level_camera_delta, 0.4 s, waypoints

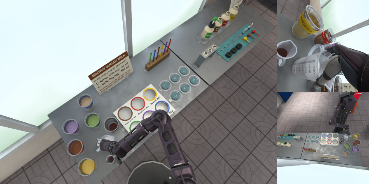R -175 1045 71, 0 95 30, -100 0 -2, 81, tips 5 -13 101, 19 87 105, 2 86 105, -15 84 102, -25 97 79. Base. Camera 1186, 2 93 38, 100 -2 0

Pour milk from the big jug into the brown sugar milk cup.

R489441514491493514491t499543503i499485503m501482500r501480500l500502498 B500500500
